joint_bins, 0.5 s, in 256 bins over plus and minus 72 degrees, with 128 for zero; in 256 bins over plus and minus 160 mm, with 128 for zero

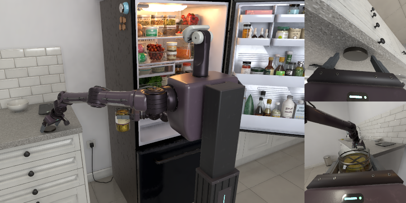R joints 32 10 -66 98 -2 -11 -147, 461 264 1033, 42 91 0, 91 -42 0, 83. L joints 87 44 -117 25 -38 9 120, 700 648 930, 51 35 -79, -56 83 0, 99. Torso joints 734. Camera -762 672 1572, 84 -43 -34, -46 -89 0

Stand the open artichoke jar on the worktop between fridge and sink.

128 128 128 128 128 128 128 170 135 137 130 144 125 120 128 248 128
